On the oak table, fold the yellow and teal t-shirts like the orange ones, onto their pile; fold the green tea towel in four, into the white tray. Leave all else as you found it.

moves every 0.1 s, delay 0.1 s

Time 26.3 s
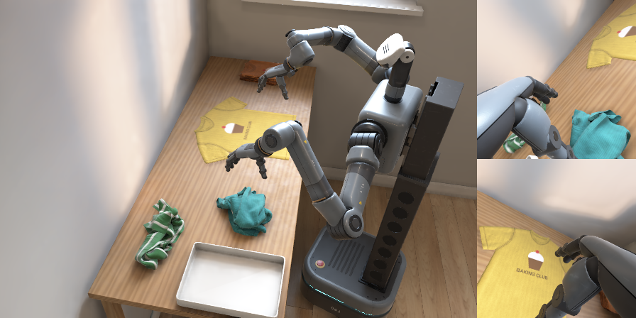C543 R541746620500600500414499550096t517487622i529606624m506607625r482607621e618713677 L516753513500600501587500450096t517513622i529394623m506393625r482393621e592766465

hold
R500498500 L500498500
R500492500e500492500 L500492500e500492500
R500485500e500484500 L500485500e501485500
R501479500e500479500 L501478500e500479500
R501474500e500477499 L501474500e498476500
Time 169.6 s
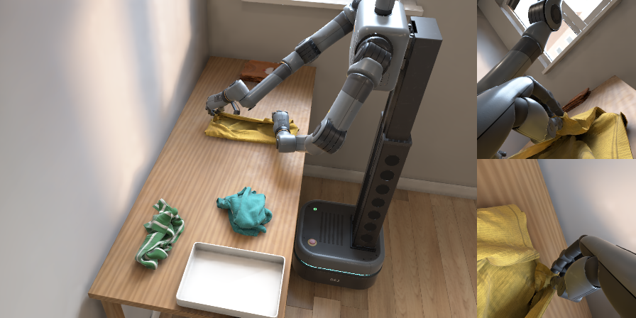C543 R480798658501587550400501501000t516546620i525558624m506559624r487553621e580725671 L554792635494565576506576435000t516455620i525441624m506442624r487446621e581723520

hold
R501495505 L500498498
R502491510501499501500 L499496495
R503491512 L499496494501500501500
R503494511501500500500 L499498494
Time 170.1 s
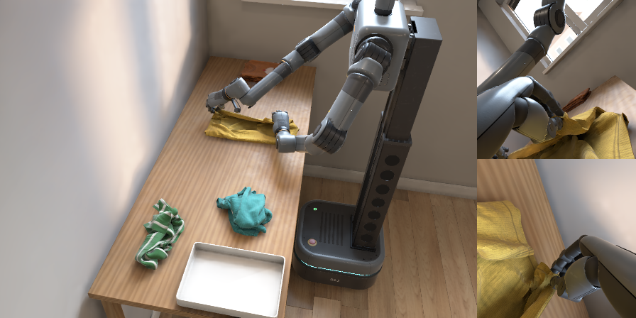C543 R481795661500586551400500500000t516546620i525558624m506559624r487553621e582727677 L554791633493565576506576436000t516455620i525441624m506442624r487446621e581722519

R502495511502500500500 L499499493
R502497511 L498499492
R501498511501500500500 L498500492
R501499511502500500500 L498501493499500500500
R502501512 L498502493497500500500
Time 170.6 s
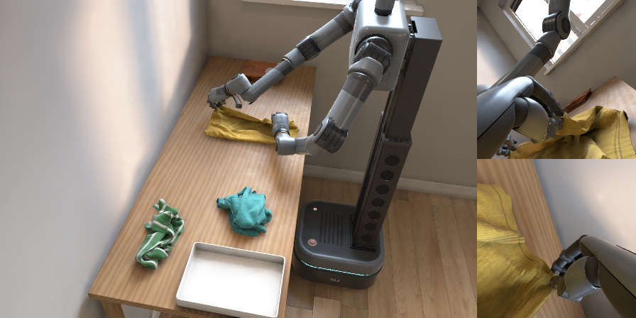C543 R482793667500585553400500500000t516546620i525558624m506559624r487553621e583728682 L553791629493565576505576435000t516455620i525441624m506442624r487446622e581720517

R502504512502500500500 L498503492496500500500
R502506512502500500500 L497504490496500500500
R502506511502500500500 L497505491497500499500
R501504507 L499504494498500499500
hold
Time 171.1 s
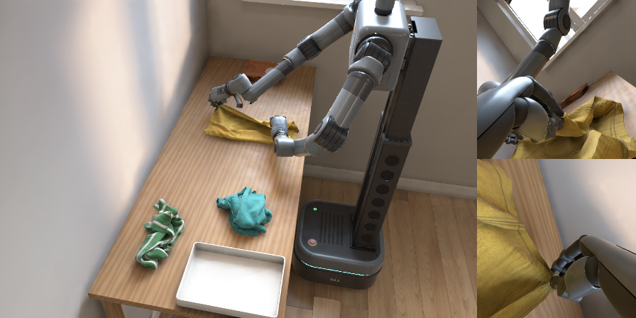C543 R483796673500583556400500500000t516546620i525558624m506559624r487553621e584729685 L552793625494569572506572431000t516455620i525441624m506442624r487445622e581718516

R500500501 Lm500509496
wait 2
R499496497501500500500 L500500501499500500500
R498493494502500500500e495495498 L500501502498500500500
R498492491502500500500 L500501502497500500500
R499494491502500500500 L500501501497500500500
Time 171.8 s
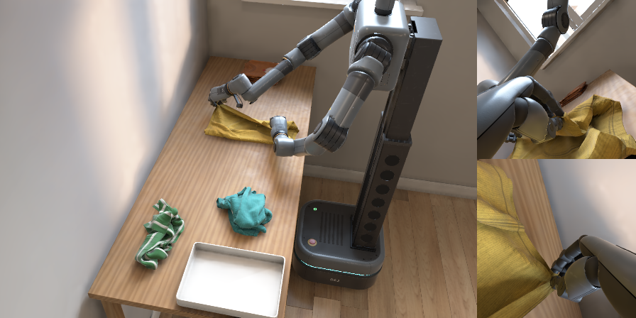C543 R482794671500582557400500500000t516546620i525558624m506559624r487553621e583727684 L552794625494571570506571429000t516455620i525441624m506442624r487445622e580717516

R498496490502500500500 L500502501496500500500
R498497491502500500500 L499502501496500500500
R498499489502500500500 L499502501496499500500
R498500490502500500500 L500502501496499500500
R498499489 L500502501496500499500
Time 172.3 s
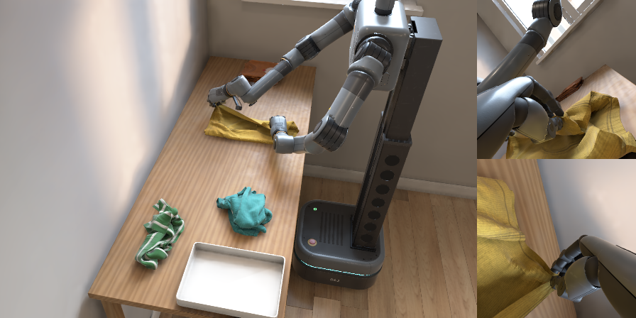C543 R482792667500580560400500500000t516546620i525558624m506559624r487553621e581726679 L551795626494575566506566425000t516455620i525442624m506442624r487446622e580717515

R498499490502500500500 L500502501496500499500
R499500493 L500501501497500500500
hold
L500500500
hold
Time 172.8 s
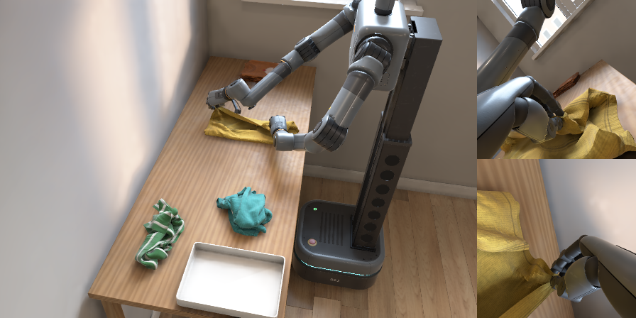C543 R481792662500579562400500500000t516546620i525558624m506559624r487553621e580725674 L551796626495579561507561421000t516455620i525442624m506442624r487446621e580717515

hold
hold
Rt504519491i499484494m500493497r500502500 L500500500t504481490i499515494m500506497r500498500
Rt502500499i500497498m500502499r499509501 Lt502499498i500502498m500497499r499491500
Rt501482503i501509500m500510500r499513500 Lt501517503i501491501m500489501r499490500
Rt501477503i501512500m500512500 Lt501522503i501488501m500488501r499487500
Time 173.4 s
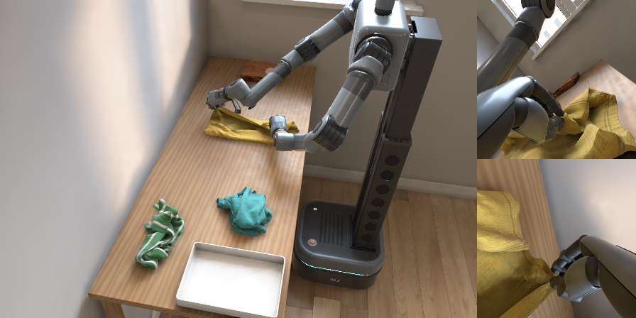C543 R481792662500579562400500500000t516545620i525559624m506560624r486558621e580725674 L551796626495579561507562421000t516456620i525441623m506440623r486441621e580717515

Rt500476503i501513501m500510501r499509500 Lt500523503i501487501m500490501
Rt500489501i501506501m500504501r499506500 Lt500511501i501494500m500496500r499494500
Rt500497500 Lt500503500m500499500
Rr500502500 Lt500499500i500501500
Rt500501500
hold
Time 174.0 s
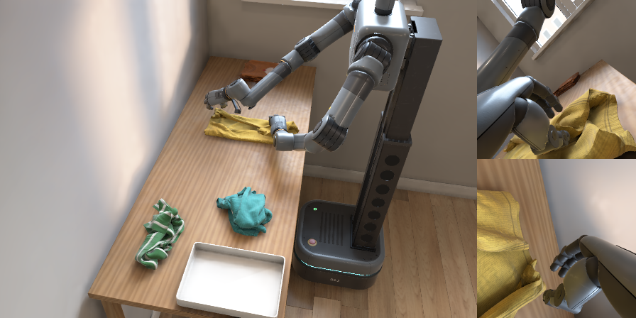C543 R481792663500579562400500500032t517522624i526571625m506571625r485571621e580725674 L551796626494579561507562421032t517477623i526430624m506429624r485430621e580717515

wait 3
R499489506493500500500 L499490498496500500500
R499479513486500499500t500501500i500498500m500499500 L498481495492500499500r500501500
R501481517484498499500i500499500 L498479494490500499500t500496500i500502500m500501500r500505500
R502490516486496499500t500503500i500498500m500498500r500498500 L499481493490499499500t500498500i500501500m500502500r500501500
R503496515487494499500t500504499i500497499 L499482490490498499500t500496500i500502500m500501500r500504500
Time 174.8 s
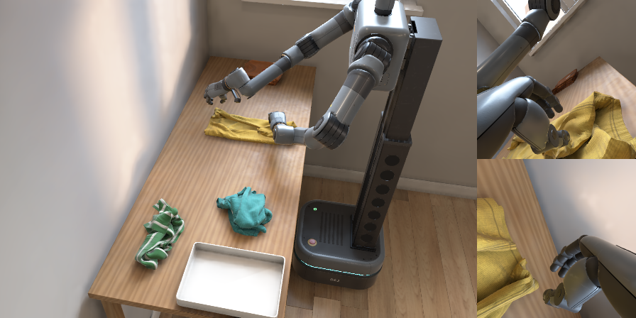C543 R480786666500587549400501499031t517523624i526570625m506570625r485571621e583727686 L551790624495585553507553416031t517477623i526430624m506429624r485431621e579711512

R504498514488493498500t500502500m500497500r500498500 L499484486489498498500t500499500m500502500r500499500
R505499514489492498500t500503499i500497499m500499499r500498500 L500485483489498498500t500497500i500502500m500501500
R505500514488492498500t500508499i500495499m500498499r500497500 L501485483489498499500t499500500m500502500r500499500
R507501515488492498500t499500500i500501500m500499500 L501486481489498499500t500497500i500502500m500501500
R508501515488492499500t500506499i500498500m500497500r500497500e512497524 L502488480489498498500t499500500i500501500m500502500r500501499
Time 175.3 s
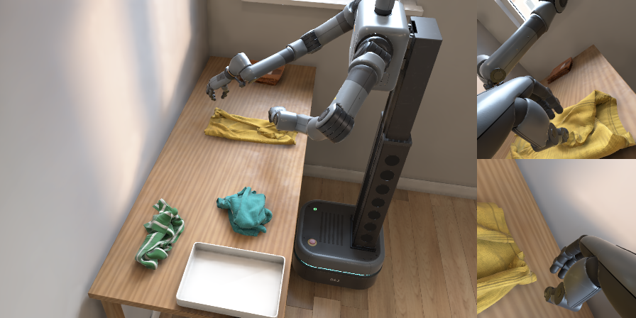C543 R483786673498596528401503485022t517528623i525565624m506567624r486567621e589728700 L551782616496594535512535407024t517473623i525433624m506432624r486432621e580699506

R509503514488492498500t500498501i500501501m500499501 L503489477489498498500t500497500i500501500m500501500
R509503514488492498500t500502500i500499500m500499500r500497500 L503490474489498499500t500500501i500501500m500502500r500502500
R511504513489492498500t501512497i499493499m500496499 L503492472489498499500t500498500m500501500
R512504512489493498500t500499500i500499500m500499500r500499500 L504494473489498498500t500501500
R507501508493496499500t501508498i500495499m500497499 L503496483
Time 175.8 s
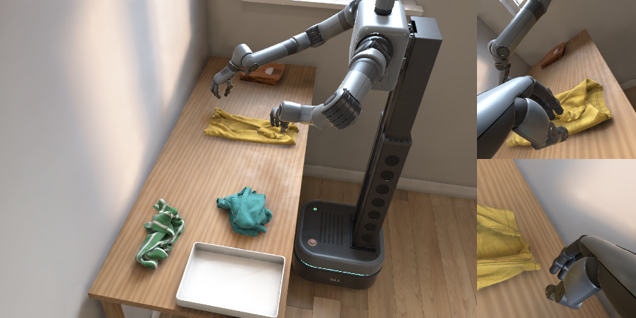C543 R488787680499600506405501469015t517533622i525564624m506565624r486563621e596726712 L552776602497599515516515402021t517471624i525434624m506434624r486434621e582683502

Rt499494502i500502501m500500501
Rt500503500i500498500m500499500
Rt501510497i500494498m500496499
Rt500497501i500501500m500499500
R501500500m500501501
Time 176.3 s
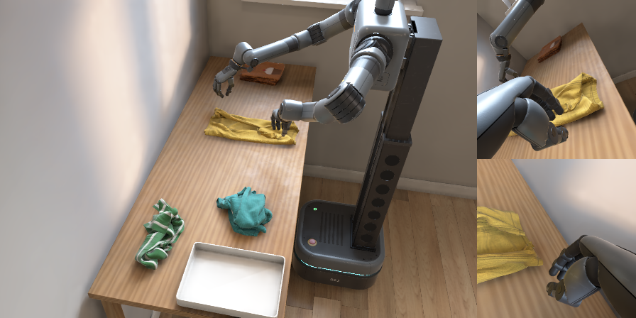C543 R489788682500600500406500466007t517537622i525559624m506562624r486563621e597726714 L553775597499600509518509402021t517472624i525434624m506434624r486434621e583678501

R500502501500499500500m500502501 L499501504499500500500t500497499r500501500
R499505501 L498503511498500500500t501493499i500503500m500501500
R498507500500499500500r500499500 L496504517498500500500t500498500i500501500m500501500r500501500
R497508500500498500500 L495505518t501494499i500503499m500502500
R497507500i500499500m500499500 L496505518499500500500t500502500i500501500m500500501r500501500
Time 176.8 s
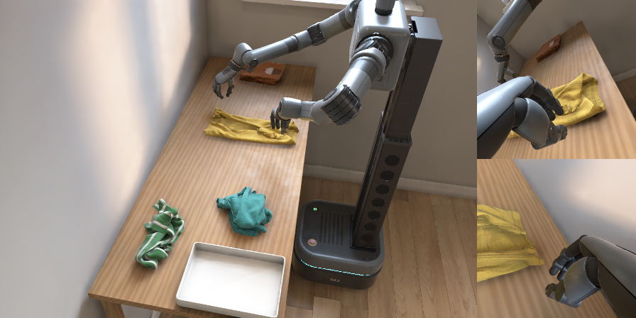C543 R489790682500600500406500465015t517531624i525562624m506563625r486563621e596726713 L552776601499600507518507402016t517468623i525436624m506435624r486435621e580682503

R498507500500498500500 L497506517498500500500t500497500i500502500m500501500
R499506499t500502500i500501501 L497506517498500500500t499502501i500500501m500502500r500502500
R498506499500499500500t500501500i500499500 L496506516498500500500t500498500i500501500
R498506499500498500500t500502500i500499500m500499500r500499500 L496506516t501494498i500503499m500503499r500502500
R498506500t499500500 L496507516498500500500t500501500i500501500m500501500
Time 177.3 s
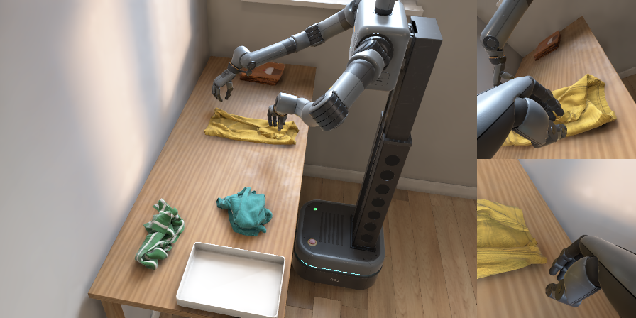C543 R488794682500600500408500461013t517532624i525562625m506562625r486562621e594726711 L550780611500600503517503402013t517467623i525438625m506437625r486437621e572692509

R499506500500498501500i500499500r500499500 L497508515t500501500r500501500
R499506499 L497508515498500500500t500498500i500501500m500501500
R500506499500499500500t500501500i500499500r500499500 L497508515t500501500i500501500m500501500r500501500
R500506499500498500500 L497508514499500500500t500495499i500504499m500502499
R499506499 L496509514499500500500t500501500i500501500m500501500
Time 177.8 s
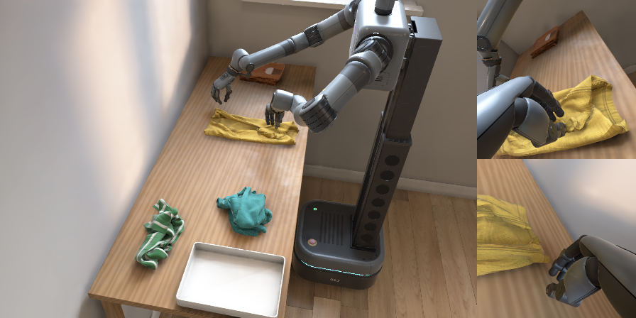C543 R487797682500600500409500459012t516533624i525561625m506561625r486561621e593726709 L548784619500600500517500401009t517464623i525440624m506439624r486439621e567698515

R499506498 L496510516t500495499i500503499m500501500
R500507498 L496512516t500503502i500498501
R500507497 L497514516t500503501
R500506496 L497514515
R499505496 L497513514
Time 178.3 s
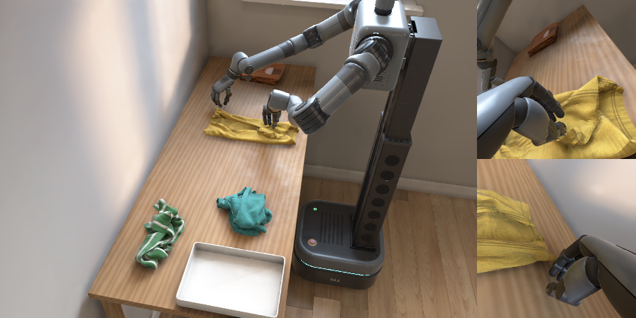C543 R487801681500600500410500457010t517534624i525560624m506561625r486560621e592726707 L546790627500600499517499401008t517465623i525440625m506440624r486439621e564706523

R499505495 L497512512
R499504495 L498511509
R499502493 L499509505
R498500490 L499506500
R498499487 L499504494
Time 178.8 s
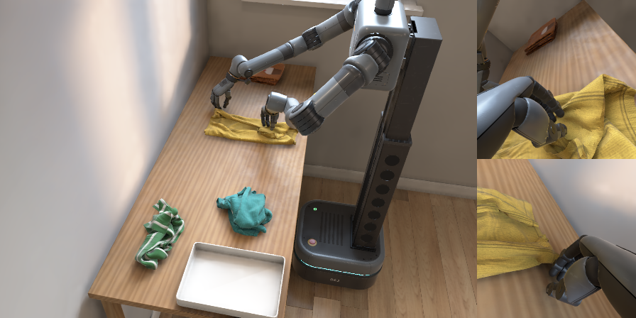C543 R486803678500600500410500457010t517534624i525560624m506561625r486560621e591727705 L544797633500600499517499401010t517466623i525440625m506440624r486439621e562712529

R497498483 L499504490
R497497480 L498503488
R497496481 L498502488
R497495482 L498501487
R497494483 L498501486
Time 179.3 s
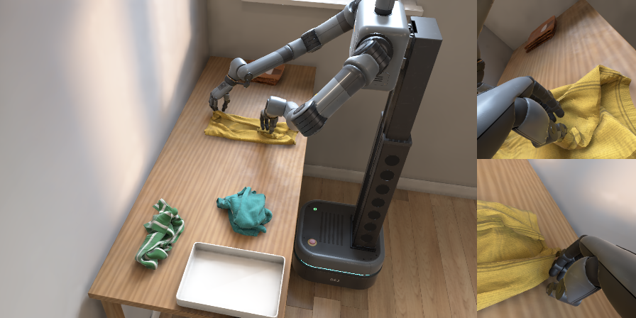C543 R485802669500600500409500457010t517534624i525560624m506561625r486560621e589728700 L543799628500600500517500401010t517466623i525440625m506440624r486439621e564710526

R497494484 L498500485
R497495483 L497500484
R496498483 L496500483
R496500480 L497499483
R497501481 L497499482
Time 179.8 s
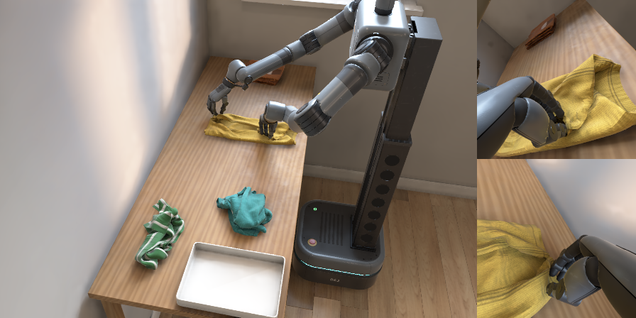C543 R483799659500600500409500457010t517534624i525560624m506561625r486560621e587728696 L542799620500600500517500401010t517466623i525440625m506440624r486439621e565706521

R497502483500500500500 L497499483
R498501487 L497498484
R499499492 L498496485500498500500
R499496496 L499492486500497500500
R500492498 L501489487500496500500
